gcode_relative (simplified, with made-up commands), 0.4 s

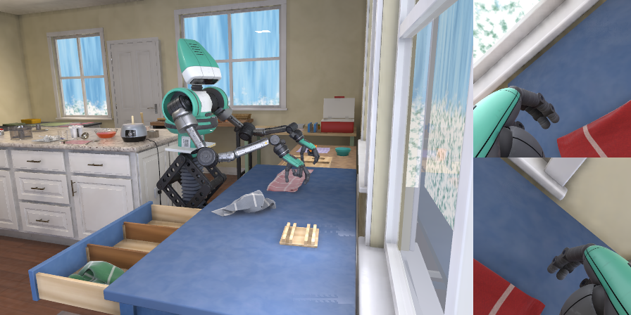R 601 -163 874, -1 0 -100, 100 -2 -1, 72, tips 15 3 124, 24 90 125, 6 90 125, -10 40 66, -21 39 59. L 607 248 879, 0 1 -100, -100 0 0, 49, tips 15 -15 124, 24 -78 125, 6 -79 126, -10 -40 65, -22 -39 60. Base. Camera 863 -1789 1329, -32 93 -20, 95 32 -3

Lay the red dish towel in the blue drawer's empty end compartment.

T1 G91 G1 X-8.8 Y24.7 Z26.5 A0.3 B0.0 C11.1 S72.1
T2 G91 G1 X-24.3 Y7.8 Z31.1 A-0.2 B0.1 C-4.6 S48.1
